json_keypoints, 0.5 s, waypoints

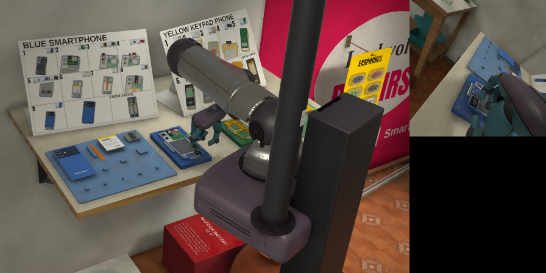R 456 -247 29, 3 11 -99, 28 95 11, 17, tips 17 25 107, 17 71 110, 7 44 74, -10 40 66, -21 40 59. Base. Camera -525 971 1042, 53 -66 -53, -75 -66 7
{"arm": {"points": [452.5, -260.1, 148.7, 450.9, -264.9, 27.4, 461.2, -229.4, 31.5], "thumb": [16.7, 25.3, 106.6], "index": [16.8, 71.1, 110.3], "middle": [6.5, 43.8, 73.8], "ring": [-9.7, 40.2, 66.0], "little": [-21.1, 39.6, 59.3]}, "base": [0.0, 0.0, 0.000]}

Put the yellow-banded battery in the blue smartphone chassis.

{"arm": {"points": [454.4, -258.3, 160.7, 451.5, -264.2, 39.4, 463.6, -227.5, 43.5], "thumb": [15.8, 19.2, 107.7], "index": [15.8, 74.5, 109.2], "middle": [6.6, 43.8, 73.5], "ring": [-9.8, 40.4, 66.5], "little": [-21.8, 40.5, 58.6]}, "base": [-0.5, -0.2, 0.000]}
